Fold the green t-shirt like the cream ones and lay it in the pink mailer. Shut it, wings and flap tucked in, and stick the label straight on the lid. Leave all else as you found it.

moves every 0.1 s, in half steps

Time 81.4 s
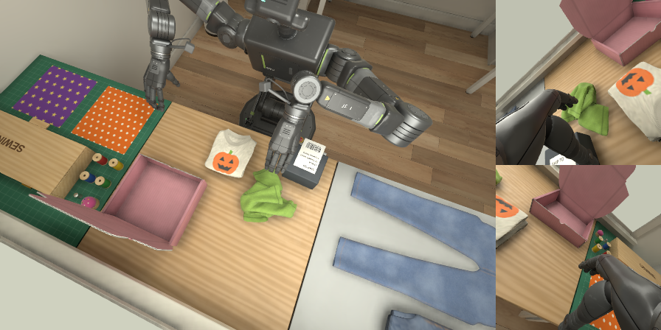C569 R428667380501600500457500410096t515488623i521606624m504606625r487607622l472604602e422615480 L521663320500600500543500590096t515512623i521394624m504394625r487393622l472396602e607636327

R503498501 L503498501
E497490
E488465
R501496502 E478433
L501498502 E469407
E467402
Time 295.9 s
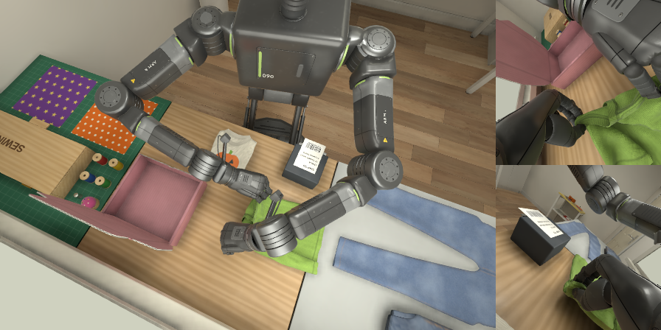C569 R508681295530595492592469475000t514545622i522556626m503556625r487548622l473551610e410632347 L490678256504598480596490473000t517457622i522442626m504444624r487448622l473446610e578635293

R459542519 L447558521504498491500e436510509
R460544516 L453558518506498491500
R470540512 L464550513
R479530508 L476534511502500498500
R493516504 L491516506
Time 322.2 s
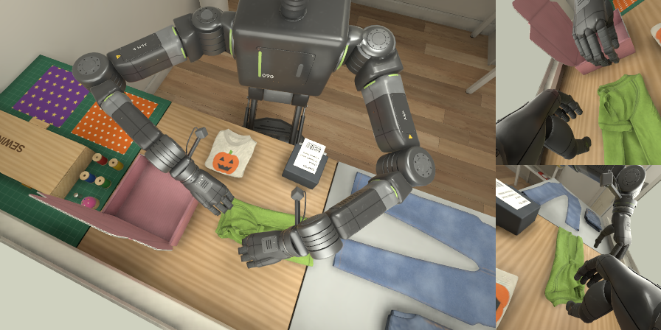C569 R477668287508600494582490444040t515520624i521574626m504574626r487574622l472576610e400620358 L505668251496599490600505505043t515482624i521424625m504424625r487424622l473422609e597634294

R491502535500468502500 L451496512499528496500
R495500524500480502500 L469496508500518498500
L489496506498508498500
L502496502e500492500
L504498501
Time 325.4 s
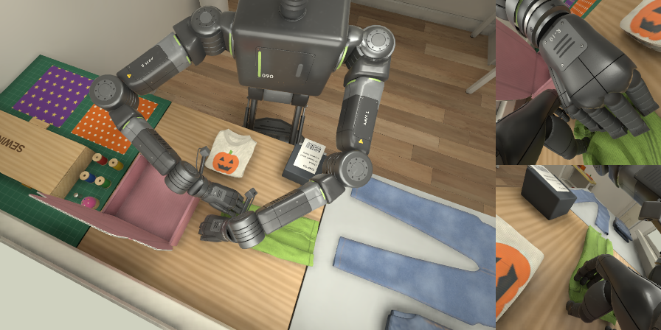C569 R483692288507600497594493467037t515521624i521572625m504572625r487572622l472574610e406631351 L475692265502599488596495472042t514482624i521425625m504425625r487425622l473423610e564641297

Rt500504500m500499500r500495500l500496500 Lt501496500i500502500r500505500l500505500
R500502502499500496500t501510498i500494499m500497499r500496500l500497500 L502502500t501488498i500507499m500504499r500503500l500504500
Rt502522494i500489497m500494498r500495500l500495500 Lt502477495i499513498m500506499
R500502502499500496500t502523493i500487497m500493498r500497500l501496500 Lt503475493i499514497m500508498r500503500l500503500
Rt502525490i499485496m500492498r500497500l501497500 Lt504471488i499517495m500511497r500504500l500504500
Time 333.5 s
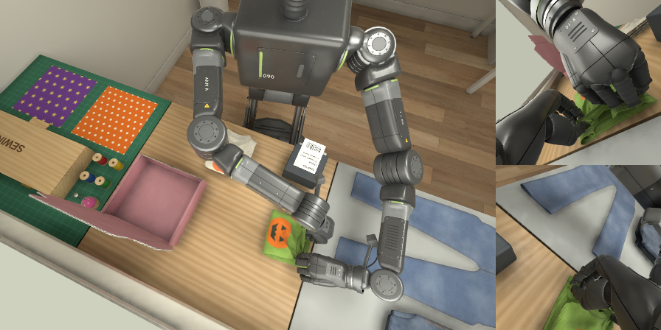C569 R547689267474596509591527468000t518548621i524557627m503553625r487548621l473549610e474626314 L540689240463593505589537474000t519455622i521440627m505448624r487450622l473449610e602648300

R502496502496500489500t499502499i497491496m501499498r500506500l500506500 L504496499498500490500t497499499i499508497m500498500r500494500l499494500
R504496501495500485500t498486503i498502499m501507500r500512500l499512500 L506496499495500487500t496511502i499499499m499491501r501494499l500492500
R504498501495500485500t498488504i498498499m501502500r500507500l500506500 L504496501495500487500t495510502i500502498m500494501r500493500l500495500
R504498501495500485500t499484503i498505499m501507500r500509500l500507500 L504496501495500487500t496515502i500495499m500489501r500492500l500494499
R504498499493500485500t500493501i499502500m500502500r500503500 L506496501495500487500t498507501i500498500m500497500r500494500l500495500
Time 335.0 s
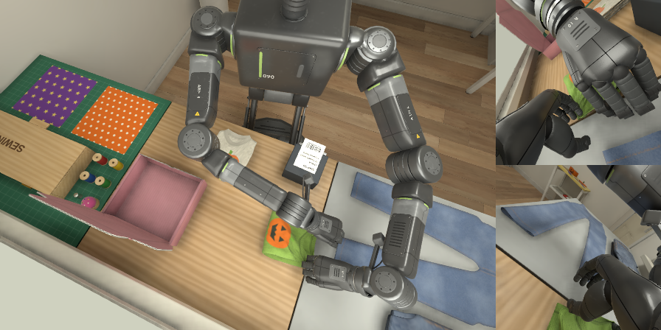C569 R560688263514599495594485468036t515522624i521572626m504572625r487573622l472575609e466638317 L552688236500600494596498471040t515481624i521425625m504425625r487425622l473423609e606639298

R522476496e514492497 L521476494
R510460498498500500500 L517460494500500500500
R506448499501500504500 L513448495501500506500
R503450504501500506500t500498500m500501500r500501500l500502500 L514450497502500508500t500501500m500499500l500499500
R491456506503500505500 L513456495502500510500
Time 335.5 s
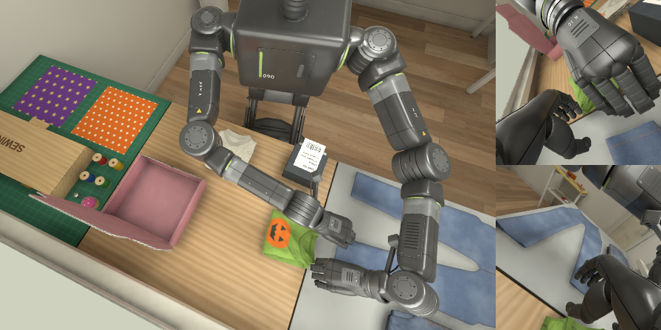C569 R562679263513599495594486468044t515517624i521576626m504577625r487577622l472579609e469633315 L556678234499600494596500471044t515483624i521424625m504423625r487423622l473421609e608634297

R477466509502500508500i500501500m500501500r500502500 L515464493500500510500t500502500i500499500m500498500r500499500l500499500
R467472511504502509500 L513470491498500511500m500499500
R468474513504500509500 L513470491498500511500r500499500
R477480509 L507480496
R491490506501500504500
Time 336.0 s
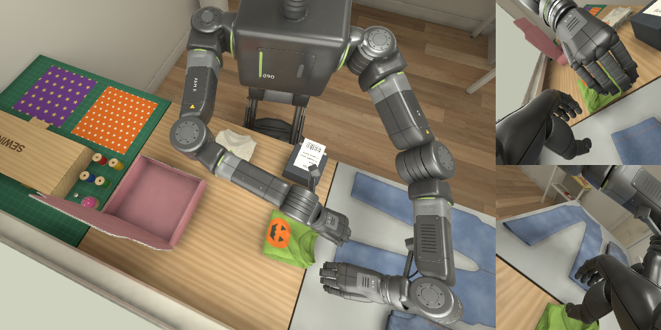C569 R556673265507600498594492467046t514517624i521577626m504577625r487578622l472580609e464628315 L559672232491599494596507471047t515484624i521423625m504422625r487422622l473420609e609632297

L498496502498500500500
hold
hold
R498498502
hold
hold
L499498504
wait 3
R491518504504500509500t500497500i500502500m500502500r501502500l500503500 L471518518504500507500t500504500i500496500m500496500r500496500l500496500
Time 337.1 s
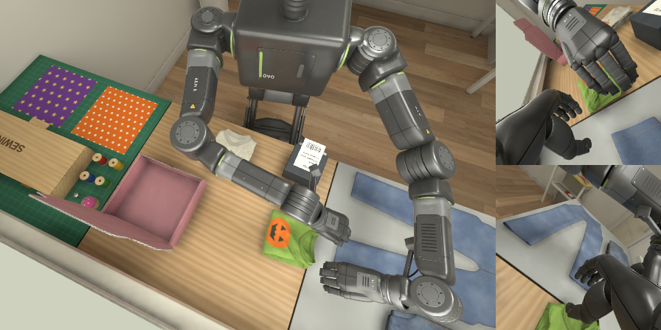C569 R556673265506600498594493467046t514517624i521577626m504577625r487578622l472580609e465628315 L559672232491599493596507471047t515484624i521423625m504422625r487422622l473420609e609633297

R483540508506500519500l500502500 L443538532507500513500t500503500i500497500m500497500r500497500l500497500
R478556511509500525500t501496500i500504500m500504500r500504500l501504500 L423556542508500517500t500506500i500493500m500494500r500493500l500496500e494548509
R477552509507500525500 L428550537508500517500l500497500
R483542508506500517500 L452542526504500511500l500497500
R493530506t500499500 L477534515l500497500
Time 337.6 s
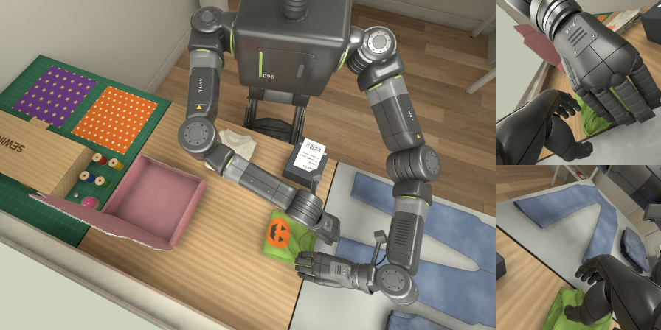C569 R552685266489599504594511467054t515512624i521581626m504582625r487582622l473584609e469629314 L544683240480598499594519472060t515490624i521415625m504416625r487415622l473414609e608642299

R496524503e506508501 L495528505m500499500
R498522502 L497528505
R496524503 L496526503
R499522504t500502500i500498500m500498500r500498500l500498500 L495526503t500498500i500502500m500502500r500502500l500502500
R496514503t500505500m500499500r500494500l500494500 L495516503500500502500t501495500i500503500m500501500r500506500l500507500
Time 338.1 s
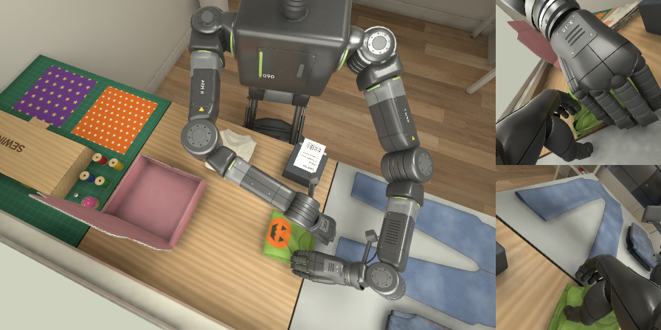C569 R551691267489599504594512467055t515512624i521581626m504582625r487582622l473584609e470631315 L544690240479598499594520472060t515491624i521415625m504415625r487415622l473412609e606645300

R496504503500500502500t500502500m500498500r500498500l500498500 L496506503501500504500t500498500m500502500r500502500l500501500
R495500503t500504500i500498500m500498500r500495500l500495500 L495506505503500505500t500496500i500502500r500505500l500504500
Rt501513498i500493499m500495499r500496500l500496500 L495506503503500505500t501487499i500506500m500504500r500504500l500504500
R495500503500500502500t502525495i500486498m500493499 L493506504504500507500t502475497i499512499m500507499
R495500503t503534490i500481496m500489498r500496500l500496500 L493506506502500508500t503472495i499515498m500509498r500504500l500503499
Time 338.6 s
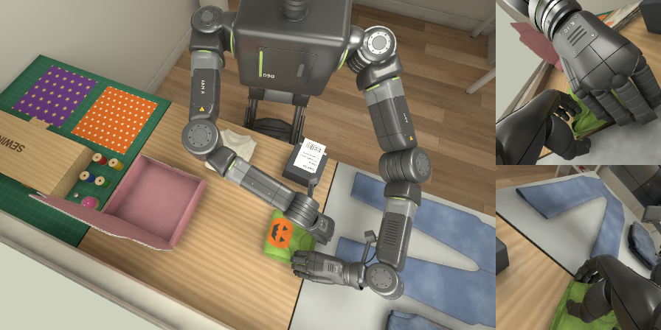C569 R550692267487599504594513467033t516526623i521573625m504576625r487575622l473577609e470632315 L543691240476597500593523473042t515479623i521423625m504420625r487422622l473420610e605646300

R495496503500500502500t502525492i500485497m500490498r500494500l500494500 L495502505502500508500t502475493i500516497m500511498r500506500l500506500
R495496503t500509498i500492499m500492499r500492500l500492500 L497498505501500506500t501489497i500511498m500509499r500509500l500508500
R496496503500500502500t499497502i500497500r500492500l500492500 L497498505501500506500t499502501i500504500m500505500r500509500l499509500
R495498503t499495503m500498501r500494500 L495498505501500506500t499507504i500501501m500503501r500508500l500507500
R495498503500500502500t499493503i500500501m500500501r500498500l500498500 L495498503501500506500t499508503i500500501l500505500
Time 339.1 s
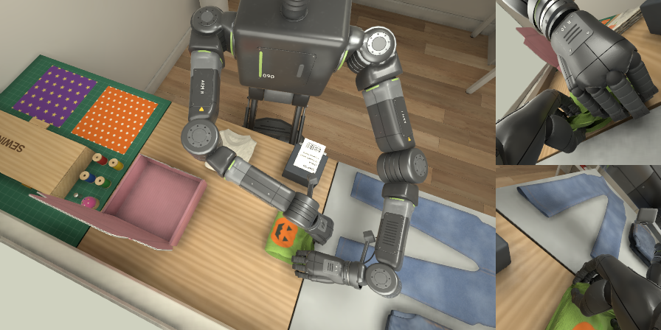C569 R549692267486599505593515467008t517541620i521562623m504566624r487565622l473567609e470631315 L541692241470595501592529473014t516463621i521436624m504432624r487433622l472431609e605648301

R495500503500500502500t499490503i500503501r500501500l500501500 L495498503t500503502r500503500l500503500
R495500503500500502500t499488503i500505502m500501501r500503500l500503500 L495500503501500504500t500499500i500502500m500502500r500503500l500503500
R495498503500500502500t499493502i500501501m500499501r501500500l500501500 L495500503501500506500m500502500l500503500
R496498503501500504500t500500501m500501500r500496500l500496500 L495500503501500506500t501492498i500505499m500504500r500502500
R496498503501500506500t500509498i500496499m500499499r500495500 L497500505501500506500t501489496i500507498m500505499r500502500l500502500
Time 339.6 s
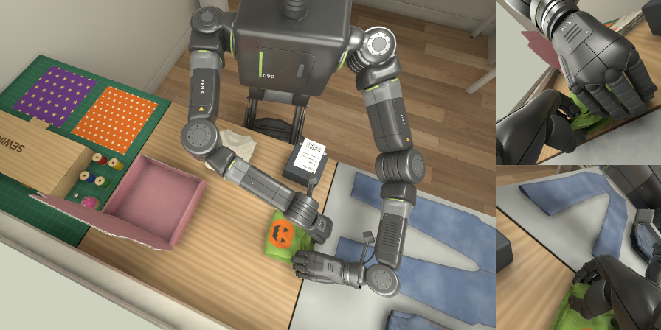C569 R548692267484599505593517467020t515530624i521565625m504566625r488565622l472567609e470631315 L540692241466594502590533473013t516464622i521438624m504435624r487438622l473436609e604649301

R498498502501500506500t501518494i500491497m500496498r500496500l500496500 L497500505501500506500t502482493i500510497m500506498
R498498502503500505500t502525491i499487496m500493498 L498500502503500505500t502481492i500512496m500507498r500502500l500502500
R498498502503500505500t503526488i499486495m500492498 L498500502503500504500t502480491i499514495m500506498
R498498502501500506500t503523489i499486495m500493498r500498500l500499500 L498502502501500504500t502480490i499516495m500506498r500502500l500502500
R498498502501500506500t504523488i499484494m500492497r500497500l500498500 L498502502501500504500t502480490m501507498r500502500l500502500
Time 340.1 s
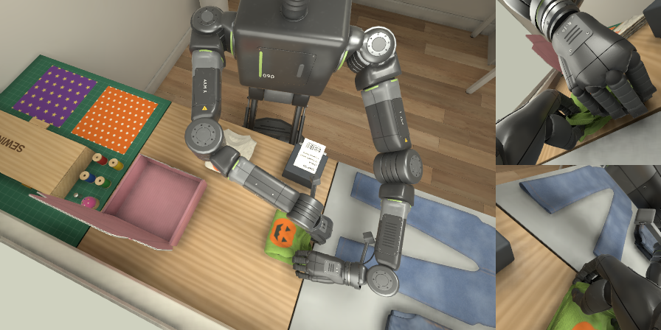C569 R548692267479597507592522468004t515543621i521561624m504562624r488561622l472563609e473630315 L540692241462592504589538474002t516456620i521439624m504440623r487440622l473438609e604650301

Rt504524488l500497500 L498502502501500506500t503479489i500518494r500503500l500503500
R496500503501500504500i500483494 L498502502501500506500m501508498
R496500503501500506500m501492498r500498500l500498500 L498504502501500504500t503478488i499519493m500508497r500503500l500502500
Rt504525487i500482493 L498504502500500502500t502477488l500502500
Ri499482493m501491497r500498499l500498500 Li498519493m500508497
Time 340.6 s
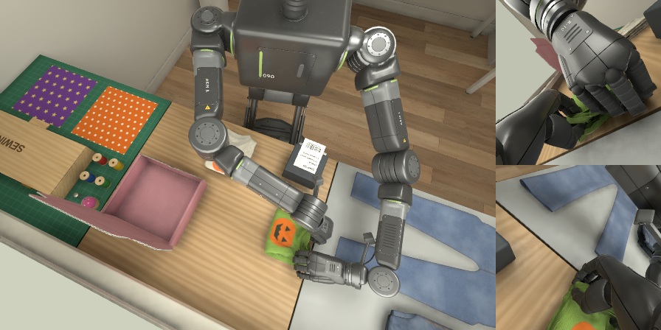C569 R548692268475596508591527468003t516543621i521561625m504561625r488559622l472560609e475629314 L540692241457590505587542474001t517456621i522439625m504441624r487444622l473442609e603651301

Rr500498499 Li498520493r500501500l500502500
Ri499481493m500491496 Lt502477488m500509497r500501500
Rr500498500 Lt502476487
Rt503526486 Li496521492r500502500l500501500
Rm501490497l500499500 Lt502475487m501508496l500502500
Lm501508496
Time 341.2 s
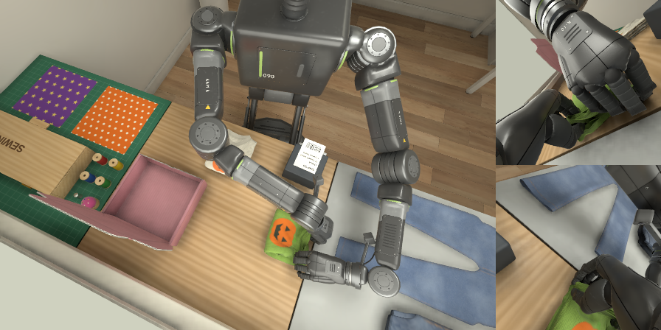C569 R548692268475596508591527468003t516543622i523560625m504561625r487557622l472558609e475629314 L540692241457590505587543474000t516455621i519439626m503443624r487447622l473445609e603651301

Rt503527486 L498502502i500523491r500501500
Ri497481493m500490496r500498500 Lt503475487m501509496r500501500
hold
Rt503528485l500499500
Ri500480492m501490496r500498499
R498498500 Ll500501500
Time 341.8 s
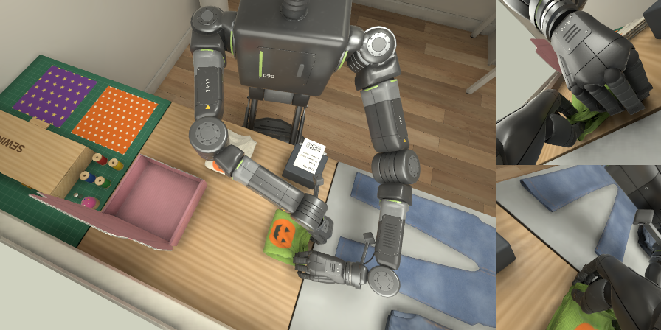C569 R548692268475596508591527468003t515542622i520560625m504560625r487556622l472557609e475629314 L540692241457590505587543474000t516454621i515439626m503444625r487448622l473446609e603651301

R496486503 L496490503500500498500i504524491
R495472505500500498500t504529485l500499500 L495474503499500496500
R495460503 L495462503497500495500r500501500
R495458503499500496500r500498500 L495456503497500495500t503475486m501509496
R497456505e489476498 L497456505499500494500
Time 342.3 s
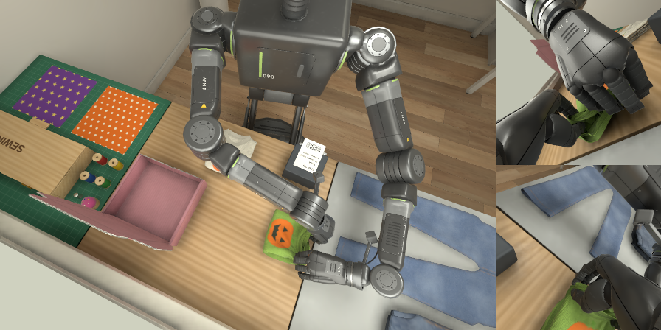C569 R547685268476597508591525468003t516542622i521560625m504560625r487555622l472556609e473626314 L539686242460592504588539474000t516455621i516439626m504444625r487449622l473447609e605649301

R497460505500500498500m500489495e489476498 L495458505499500494500e511478494
R496472503 L495472505
Lt503474486
R498496502
Rt504529484
Li504525490
Lm501510495l500501500
Lr500501500
hold
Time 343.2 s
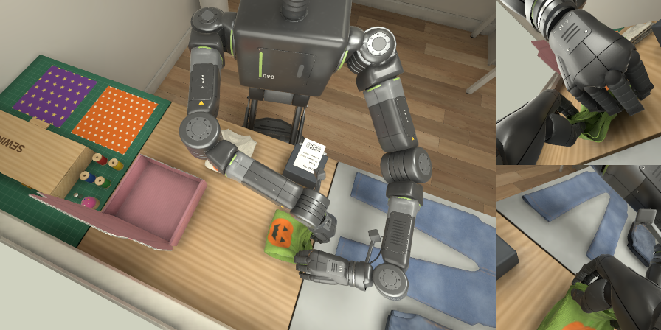C569 R547681268477597508592525468003t516542622i521560625m503560625r487555622l472556609e471623314 L538682242462592504589537473000t517454621i516439626m503444625r487449622l473447609e607646301

hold
R491480506498500498500 L493478504500500498500
R483462508497500496500 L485460505
R477448509 L479446506499500496500
R479450508499500496500 L479448508
R481448508 L479448508497500496500
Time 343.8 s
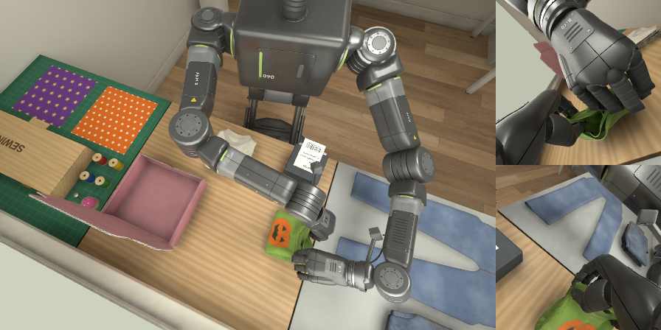C569 R544673269479598507592522468003t516542622i521560625m503560625r487555622l472556609e466619314 L535674243464593504590536473000t517454621i516439626m503444625r488450622l473448609e607643299

R481452508499500496500 L481452508
R487468507 L487466505
hold
hold
hold
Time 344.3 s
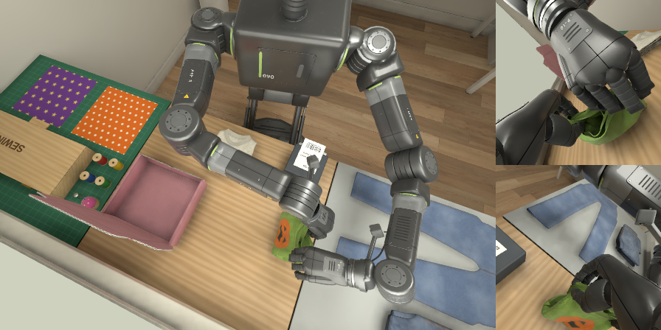C569 R541667270481598506592520468003t516542622i521560625m503560625r487555622l472556609e462617314 L533667243465594503590534473000t517454622i516439626m503444625r488450622l473448609e607641299

hold
hold
hold
R492468510500498500500 L494468511499496496500
R486440519500496500500e484464503 L489440518497494495500e518474498
R480418524500494500500 L484418524495492495500e522464498
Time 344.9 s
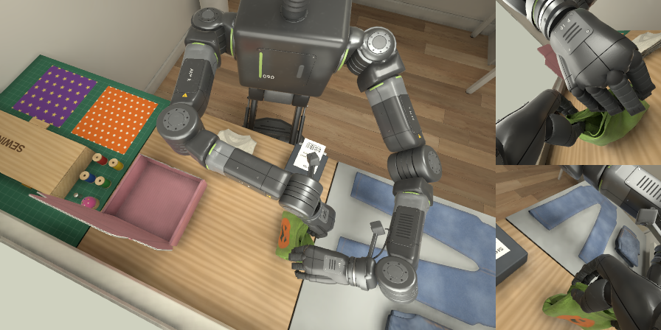C569 R540662271480598506593521469003t516542622i521560625m503560625r487555622l472556609e461614314 L532662244466594501591533475000t517454622i516439626m503444625r488450622l473448609e609639299

R483420526500494500500 L487420525497492496500
R492422522500492500500 L499422523498492498500
R502428520500490500500 L512426518498490500500
R508428521500490500500 L520428518498488500500
R508430521500490500500 L518428519498488500500
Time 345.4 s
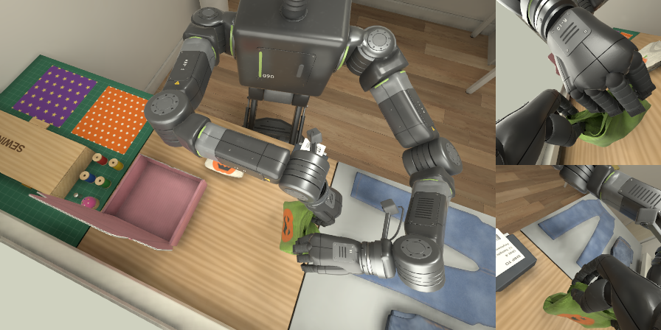C569 R539644276480598505595520476003t516542622i521560625m503560625r487555622l472556609e459605315 L533644249468595497593531481000t517455622i516439626m503444625r488450622l473448609e615632299

R506438519500492500500 L514438518498492500500
R503452516500494500500 L507454515500494500500
R500474510 L504474509
hold
L498496502
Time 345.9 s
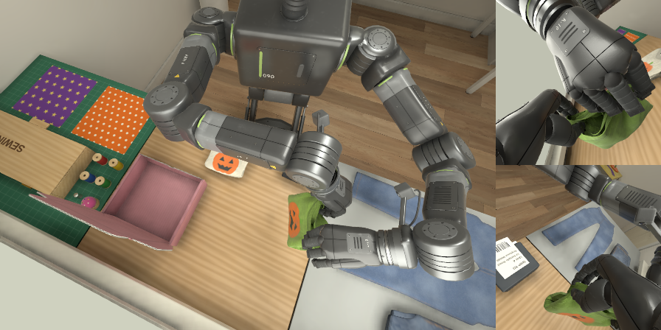C569 R540635279480598504596521480003t516542622i521560626m503560625r487555622l472556609e461600316 L536635251468595495594531486000t517455622i516439626m503444625r488450622l473448609e618629300

hold
hold
B500499499
B499495491
B498487476
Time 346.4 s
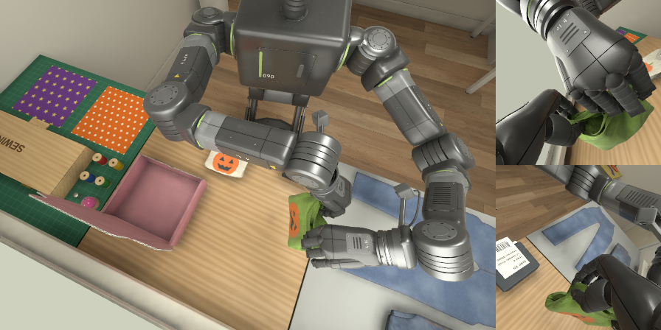C569 R539635279480598504596521479003t516542622i521560626m503560625r487555622l472556609e460600317 L534635251468595495594531485000t517455622i516439626m503444625r488450622l473448609e617629300

B495477458
B493469444
B492463434
B491460429
B491461430
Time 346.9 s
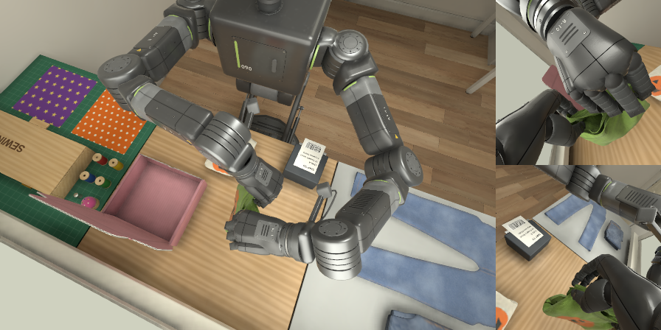C569 R500635287481598508590520461003t516542622i521560625m503560625r487555622l472556609e430600340 L490635261468595501589531466000t517454622i516439626m504444625r488450622l473448609e581629292

B492464434
L505496502498500501500m501509496 B494470445
B495478458
B497488476
hold
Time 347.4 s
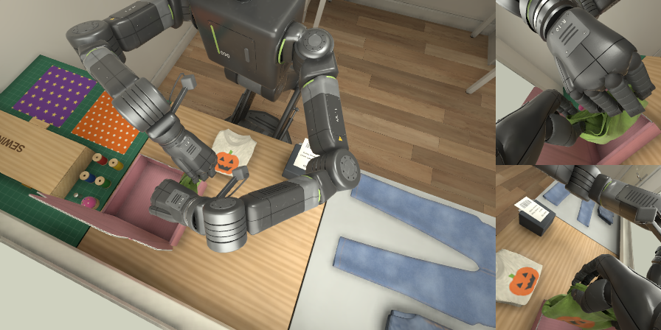C569 R468635300483598511581520445003t515542622i522560625m503560625r487555622l472556609e410600364 L454635277469595506582530451000t517454622i516439626m504445625r488450622l473448609e550629291

hold
hold
hold
hold
hold
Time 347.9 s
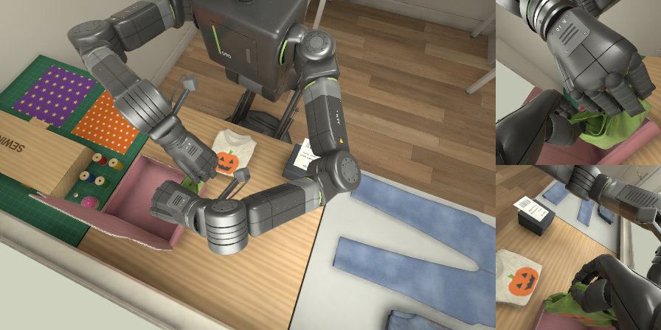C569 R469635300483598511581521445003t515542622i522560625m503560625r487555622l472556609e410600364 L455635276468595507581531451000t517454622i516439626m504445625r488450622l473448609e550629290

hold
hold
hold
hold
hold
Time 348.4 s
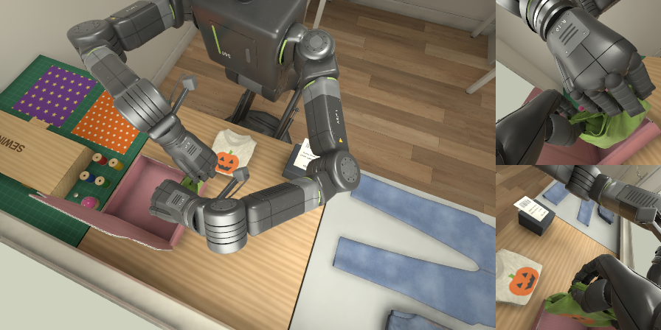C569 R469635300483598511581521445003t515542622i522560625m503560625r487555622l472556609e410600364 L455635276468595507581531451000t517454622i516439626m504445625r488450622l473448609e550629290

hold
hold
hold
hold
hold
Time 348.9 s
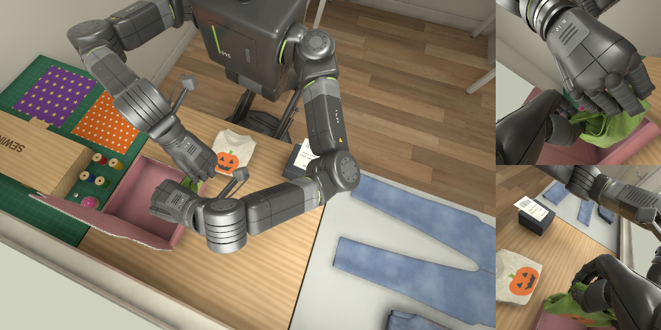C569 R469635300483598511581521445003t515542622i522560625m503560625r487555622l472556609e410600364 L455635276468595507581531451000t517454622i516439626m504445625r488450622l473448609e550629290

R468498509500496500500 L470498506500496500500
R437500513500494500500 L441498508498492501500
R413500517500492500500 L420500513498490501500
R413500517500492500500 L417498512497490499500
R416498518500490500500 L421500512498492501500
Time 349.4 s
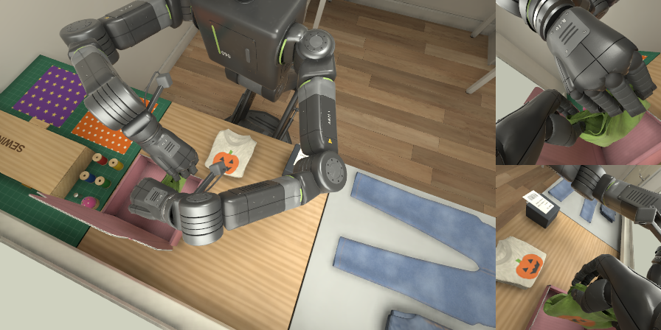C569 R455635302482598510584520449003t515542622i522560625m503560625r487555622l472556609e402603369 L441635278468595504584531455000t517454622i516439626m504445625r488450622l473448609e540628290

R419500515500492500500e462508530 L426500511498492501500
R420508517500492500500e462510533 L430508513498492501500
R424516519501494502500 L430514518498492501500
R425520524501494502500 L430520518498492501500
R426520523500494500500 L431522519498492501500e452498510
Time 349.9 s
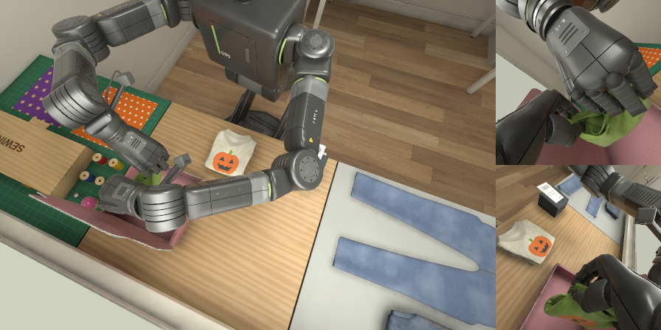C569 R436638306482598510587521455003t515542622i522560625m503560625r487555622l472556609e392606377 L424638280467594502586531460000t517454622i516439626m504445625r488450622l473448609e527628292

R425520521500494500500 L431522519497492502500
R428524519500494500500 L434522520497494502500
R445536518 L448534515498496501500
R463550513 L464550512
R475560509e487530516 L475562509
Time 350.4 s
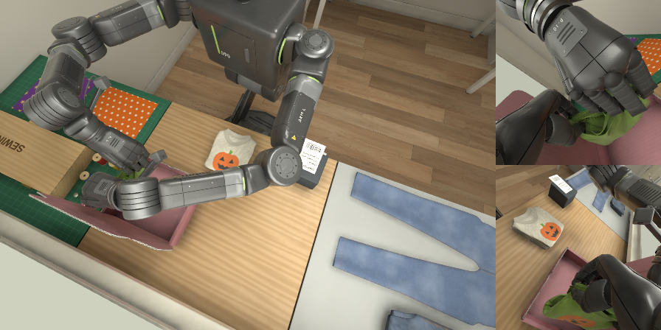C569 R421646310482598509588520458003t516542622i522560625m503560625r487555622l472556609e386613384 L409646284467594499588531464000t517455622i516439626m504445625r488450622l473448609e516629295

R478558507e488526515 L481558508498498501500
R486538507 L487536506
R494516506500498500500
hold
hold
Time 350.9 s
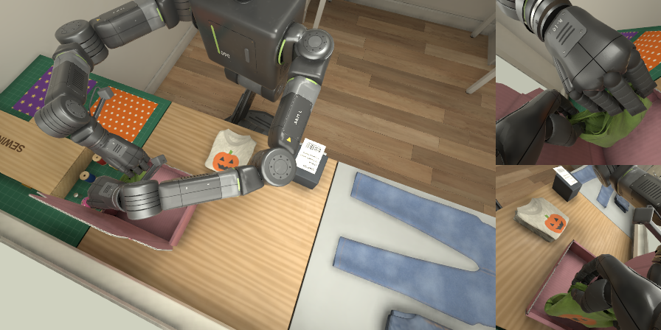C569 R417655311481598509589521459003t516542622i522560625m503560625r487555622l472556609e384616387 L406654285466594498588531464000t517455622i516439626m504445625r488450622l473448609e515633297

hold
hold
hold
R503496501 L503498501
hold
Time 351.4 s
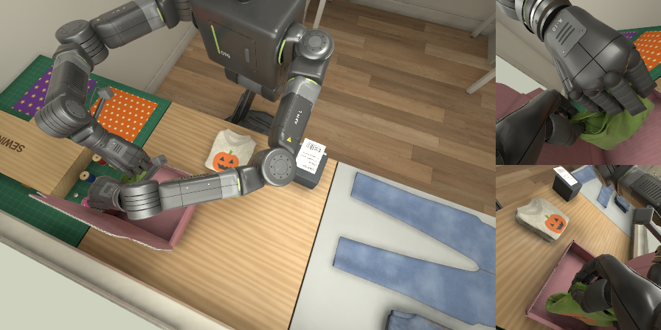C569 R417655311481598509589521459003t516542622i522560625m503560625r487555622l472556609e384616386 L406654285466594498588531464000t517455622i516439626m504445625r488450622l473448609e515633297

L504498499
L503498501
hold
hold
hold
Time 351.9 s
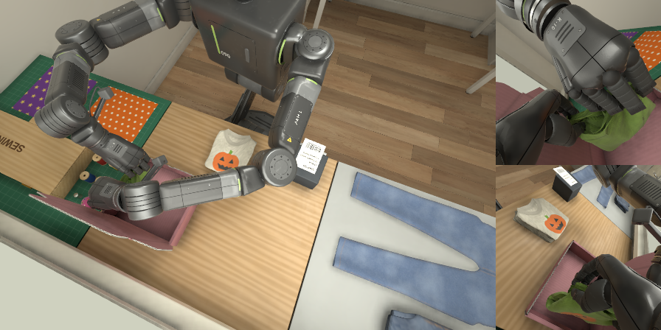C569 R418654311481598509589521459003t516542622i522560625m503560625r487555622l472556609e384616386 L407655284466594498588531464000t517455622i516439626m504445625r488450622l473448609e515633297

hold
hold
hold
hold
hold
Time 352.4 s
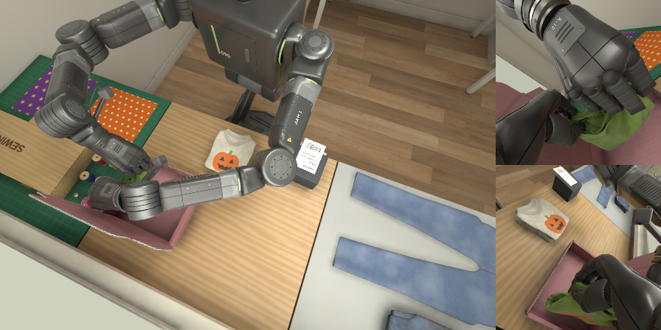C569 R418654311481598509589521459003t516542622i522560625m503560625r487555622l472556609e384616386 L407655285466594498588531464000t517455622i516439626m504445625r488450622l473448609e515633297

hold
hold
hold
hold
hold
